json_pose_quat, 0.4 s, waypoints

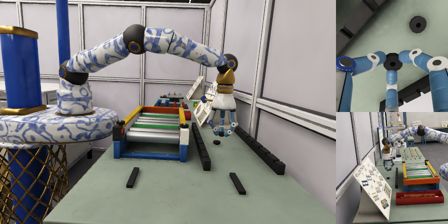R 668 -90 74, 1 1 -100, 95 30 1, 23, tips 0 -19 146, 17 10 145, -18 10 146. Base. Camera 487 -838 286, -3 98 -19, 100 4 4
{"arm": {"position": [0.668, -0.090, 0.074], "rotation": [0.002, 0.591, 0.806, 0.007], "gripper": 0.023, "thumb": [0.000, -0.019, 0.146], "index": [0.017, 0.010, 0.145], "middle": [-0.018, 0.010, 0.146]}, "base": [0.000, 0.000, 0.000]}

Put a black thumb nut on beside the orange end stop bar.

{"arm": {"position": [0.660, -0.070, 0.164], "rotation": [0.001, 0.515, 0.857, 0.005], "gripper": 0.008, "thumb": [0.000, -0.010, 0.142], "index": [0.006, 0.003, 0.140], "middle": [-0.006, 0.003, 0.140]}}
